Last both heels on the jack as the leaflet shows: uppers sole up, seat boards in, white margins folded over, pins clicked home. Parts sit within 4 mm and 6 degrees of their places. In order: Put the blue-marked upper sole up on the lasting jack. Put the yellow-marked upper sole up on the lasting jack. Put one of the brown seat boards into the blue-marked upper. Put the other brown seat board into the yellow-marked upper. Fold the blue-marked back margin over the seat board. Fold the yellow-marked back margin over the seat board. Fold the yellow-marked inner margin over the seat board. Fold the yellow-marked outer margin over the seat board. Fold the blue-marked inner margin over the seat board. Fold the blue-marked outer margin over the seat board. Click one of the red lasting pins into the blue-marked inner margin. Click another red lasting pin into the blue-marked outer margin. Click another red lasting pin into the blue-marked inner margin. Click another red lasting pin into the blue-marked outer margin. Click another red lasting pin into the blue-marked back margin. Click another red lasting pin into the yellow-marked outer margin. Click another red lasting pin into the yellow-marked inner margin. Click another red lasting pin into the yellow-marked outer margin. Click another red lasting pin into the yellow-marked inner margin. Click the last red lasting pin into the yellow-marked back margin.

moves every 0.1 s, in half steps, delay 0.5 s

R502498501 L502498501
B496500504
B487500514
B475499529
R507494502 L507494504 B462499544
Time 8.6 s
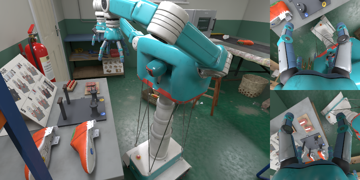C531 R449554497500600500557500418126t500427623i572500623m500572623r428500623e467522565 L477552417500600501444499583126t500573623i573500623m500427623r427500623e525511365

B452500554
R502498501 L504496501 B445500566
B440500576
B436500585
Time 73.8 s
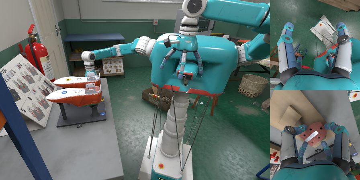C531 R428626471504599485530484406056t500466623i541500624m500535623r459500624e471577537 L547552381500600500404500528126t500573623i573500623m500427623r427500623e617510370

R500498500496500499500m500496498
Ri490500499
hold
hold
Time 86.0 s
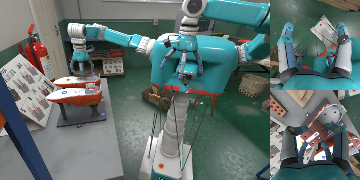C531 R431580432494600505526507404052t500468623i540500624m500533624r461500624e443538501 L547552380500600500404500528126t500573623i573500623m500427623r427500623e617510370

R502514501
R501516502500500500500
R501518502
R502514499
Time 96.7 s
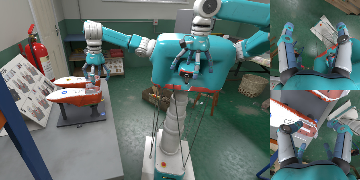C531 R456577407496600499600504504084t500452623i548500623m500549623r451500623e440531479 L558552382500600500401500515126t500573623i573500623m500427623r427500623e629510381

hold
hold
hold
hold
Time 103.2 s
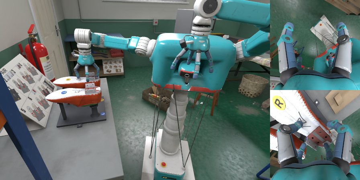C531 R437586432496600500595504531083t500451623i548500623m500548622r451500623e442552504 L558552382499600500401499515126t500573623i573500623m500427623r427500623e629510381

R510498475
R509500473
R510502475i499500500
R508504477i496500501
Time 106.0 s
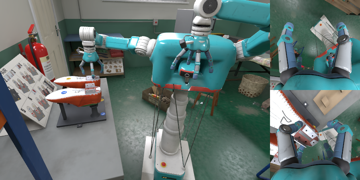C531 R441585443498600507595500532084t500451623i549500623m500548623r443500622e444555509 L558552382500600500401499515126t500573623i573500623m500427623r427500623e629510381

R500496500r526500501
R499486498504500501500r526500500
R504474484496500499500r510500500
R511468472489500497500r494500500
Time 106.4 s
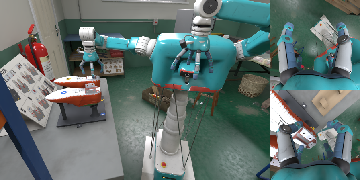C531 R440585445498600506595500531084t500452623i549500623m500548623r439500621e446557512 L558552382499600500401499515126t500573623i573500623m500427623r427500623e629510381

R507478479491500496500r488500501
R502492493496500499500
Rr494500500
hold
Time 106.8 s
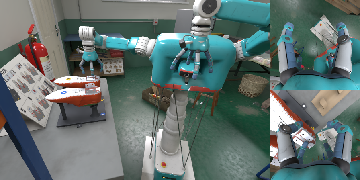C531 R440584445498600507595499531084t500451623i549500623m500548623r463500622e445557511 L558552382500600500401500515126t500573623i573500623m500427623r427500623e629510381

hold
hold
hold
R505486482
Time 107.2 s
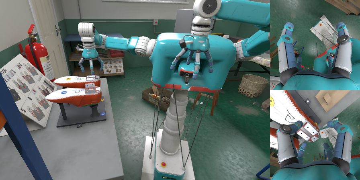C531 R442580441500600501595500531084t500451623i549500623m500548623r453500623e444556508 L558552382500600500401500515126t500573623i573500623m500427623r427500623e629510381

R510474460
R517480431
R522490413
R526498404
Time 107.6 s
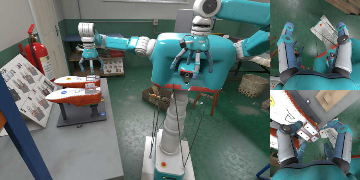C531 R442580441500600501595500531084t500451623i549500623m500548623r452500623e444556508 L558552382500600500401500515126t500573623i573500623m500427623r427500623e629510381

R526504404498500499500
R524506406
R523506411
R518506431
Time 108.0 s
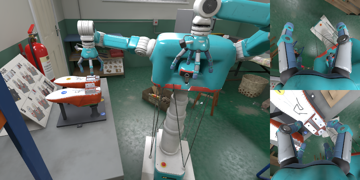C531 R444577430500600502595500531084t500451623i549500623m500548623r452500623e441550501 L558552382500600500401500515126t500573623i573500623m500427623r427500623e629510381

R514504453
R506500478
hold
hold
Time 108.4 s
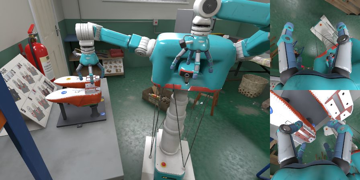C531 R450578410500600502595500530084t500451623i549500623m500548623r452500623e439535484 L558552382500600500401500515126t500573623i573500623m500427623r427500623e629510381

hold
hold
hold
hold
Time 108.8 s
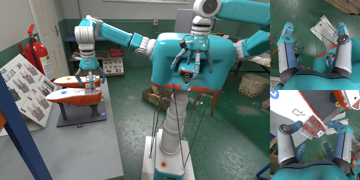C531 R452579401500600501595500530084t500451623i549500623m500548623r452500623e441526473 L558552382500600500401500515126t500573623i573500623m500427623r427500623e629510381

R499506504502500501500
R497516511507500502500
R496520516509498504500
R495518520509498502500
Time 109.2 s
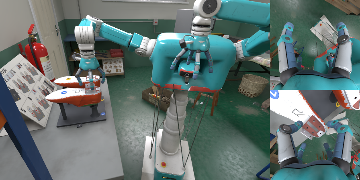C531 R452579401500600501595500530084t500451623i549500623m500548623r452500623e441526473 L558552382500600500401500515126t500573623i573500623m500427623r427500623e629510381

R495512526504500501500
R491504529
R491500527
R493504527
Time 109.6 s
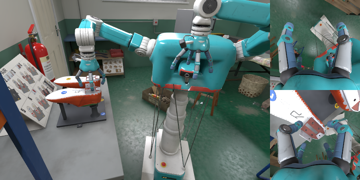C531 R451582402498600504595500530084t500451623i549500623m500548623r452500623e441526473 L558552382500600500401500515126t500573623i573500623m500427623r427500623e629510381

R494506522r506500500
R495508518r508500501
R496508516r509500501
R497508513r512500501
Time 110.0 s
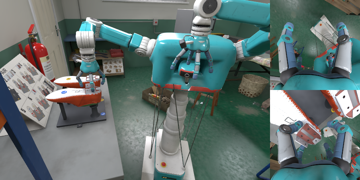C531 R450584407498600507595500531084t500451623i549500623m500548623r447500623e440529476 L558552382500600500401499515126t500573623i573500623m500427623r427500623e629510381

R498508507r514500501
R501504502r517500501
R501496498r517500501
R504486491
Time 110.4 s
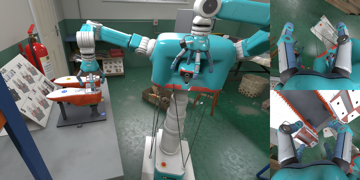C531 R449585411498600506595500531084t500451623i549500623m500548623r444500622e439532480 L558552382499600500401499515126t500573623i573500623m500427623r427500623e629510381

R506488478496500499500r501500500
R512496468491500496500r494500500
R513498463489500497500r492500500
R511496464487500497500
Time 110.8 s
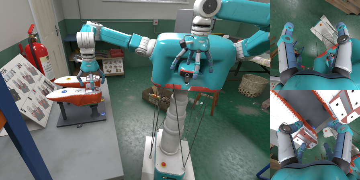C531 R449585411498600506595500531084t500451623i549500623m500548623r453500623e439533481 L558552382500600500401499515126t500573623i573500623m500427623r427500623e629510381

R512496468486500495500
R511496470491500496500
R509498473
R509500473498500501500
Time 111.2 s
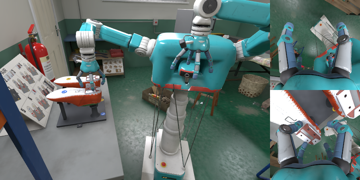C531 R451584406499600502595500530084t500451623i549500623m500548623r456500623e440530478 L558552382500600500401500515126t500573623i573500623m500427623r427500623e629510381

R509502473e508488475
R510504475i495500501
R508506477i492500501
R507506479i490500501
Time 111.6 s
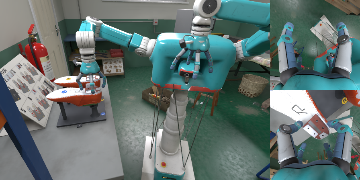C531 R453584398502600495595500530084t500451623i549500623m500548623r452500623e441527474 L558552382500600500401500515126t500573623i573500623m500427623r427500623e629510381

R507506486498500499500i487500501
R504506491i483500502
Ri483500501
R499502502i485500501
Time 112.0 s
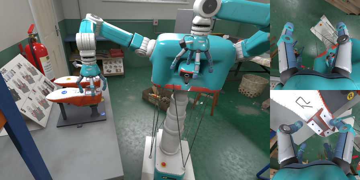C531 R454585393501600495595501530084t500451623i555500622m500548623r452500623e443524469 L558552382500600500401500515126t500573623i573500623m500427623r427500623e629510381

R497494505i486500500
R498480509i499500500
R495468520507500502500i506500500
R491466529514500505500i508500500
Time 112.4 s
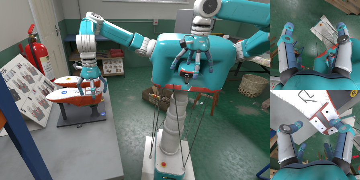C531 R456586390501600495595500530084t500452623i554500623m500548623r452500623e444522465 L558552382499600500401499515126t500573623i573500623m500427623r427500623e629510381

R493478521
hold
hold
hold
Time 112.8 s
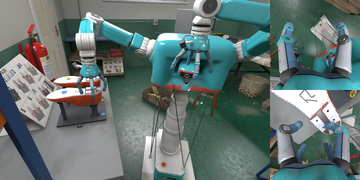C531 R455584391501600495595500530084t500451623i542500623m500548623r452500623e444522466 L558552382500600500401500515126t500573623i573500623m500427623r427500623e629510381

hold
hold
hold
R496478509500498500500t500509500i492500500m500491500r508500500
R487460522500496500500t500512500i488500500m500488500r512500500
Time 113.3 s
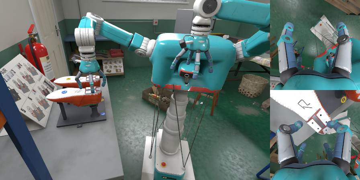C531 R454580395500600500595500530084t500451623i548500623m500548623r452500623e443522468 L558552382500600500401500515126t500573623i573500623m500427623r427500623e629510381

R468464550500494500500t500512500i488500500m500488500r512500500
R448478576500492500500t500512500i488500500m500488500r512500500
R434494599500488500500t500512500i488500500m500488500r512500500
R429504611502486499500t500512500i488500500m500488500r513500500e487592591
R427512613502484501500t500512500i488500500m500488500r513500500e501580587
R425516614502482501500t500512500i487500500m500488500r513500500e513564586
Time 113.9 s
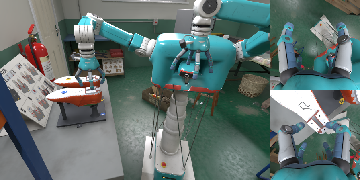C531 R453576397500600500595500532070t500458623i543500623m500542623r458500623e443523470 L558552382500600500401499515126t500573623i573500623m500427623r427500623e629510381

R426522616501482502500t500505500i488500500m500489500r506500500e525544591
R426524616502482501500t500505500i494500500m500495500r507500500e529536585
R429526613502480501500t500501499i498500499r503500499e529538569
R429532611502480499500t500505498i494500497m500494497r508500497e532536564
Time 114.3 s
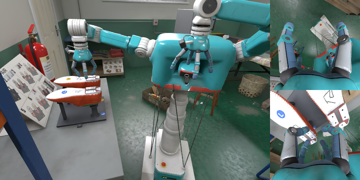C531 R439574416500600500592500540042t500473623i529500623m500528623r472500624e439541487 L558552382500600500401500515126t500573623i573500623m500427623r427500623e629510381

R428538609502480499500t500502500i498500500m500497500r502500500
R429538606500480500500t500503499i495500498m500495498r505500498
R433544605500480500500t500504498i493500497m500494497r507500497
R433550605500480500500t500499501i501500501m500501501r499500501
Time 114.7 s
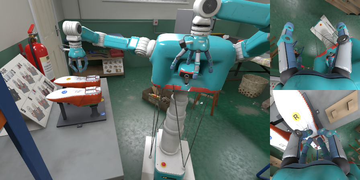C531 R423579440500600500585500552020t500483623i516500624m500517623r482500624e443552506 L558552382500600500401500515126t500573623i573500623m500427623r427500623e629510381

R436558600502482499500
R440568593502484499500e511526509
R453574573501486502500e507536502
R467576553501488502500r499500500
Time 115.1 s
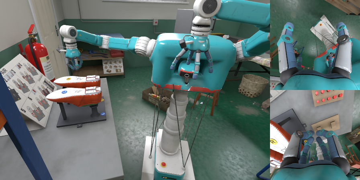C531 R407588463500600500577500564013t500487622i513500622m500513622r487500623e450559518 L558552382500600500401500515126t500573623i573500623m500427623r427500623e629510381

R483562528
R494544508500498500500
R500520500
hold
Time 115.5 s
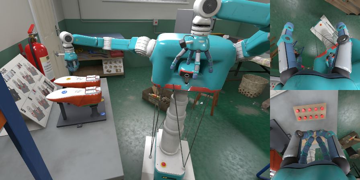C531 R393601485501600500568499573014t500486623i513500623m500513623r487500623e453563523 L558552382499600500401499515126t500573623i573500623m500427623r427500623e629510381

hold
R500498500
hold
hold
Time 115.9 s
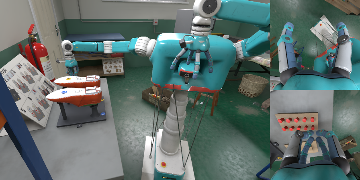C531 R388614492500600501564500577014t500486623i513500623m500514623r486500623e454568523 L558552382500600500401499515126t500573623i573500623m500427623r427500623e629510381

hold
hold
hold
R500496500
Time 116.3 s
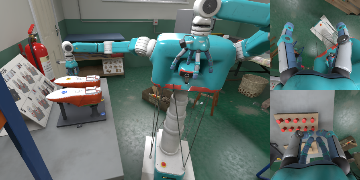C531 R388615492500600501564500577014t500486623i513500623m500514623r486500623e455569523 L558552382500600500401499515126t500573623i573500623m500427623r427500623e629510381

hold
R500498500
hold
R500498500
R499500498
R496510495498496501500
R494520491496494501500
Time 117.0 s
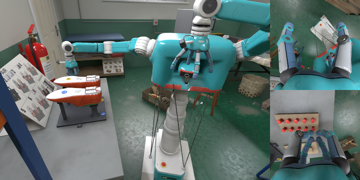C531 R388615491500600501564500577014t500486623i513500623m500514623r486500623e454569523 L558552382500600500401500515126t500573623i573500623m500427623r427500623e629510381

R494528493
R497530497
R500526500
R502518499t500505500i495500500m500496500r504500500
Rm500495500r505500500
